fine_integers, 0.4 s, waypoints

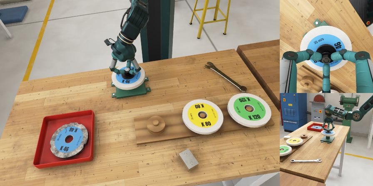R 559 135 108, 0 0 -100, -72 69 0, 26, tips 0 -21 136, 19 11 136, -18 11 136. Base. Camera 1069 480 697, -55 -32 -77, -41 91 -9
55890,13483,10756,12264,-28901,-48,2606,0,-2134,13644,1855,1071,13621,-1838,1061,13632,0,0,0

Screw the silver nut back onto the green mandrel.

55926,13363,10744,22994,-21369,-36,1593,0,-1612,13645,1455,871,13621,-1438,861,13633,1,0,0
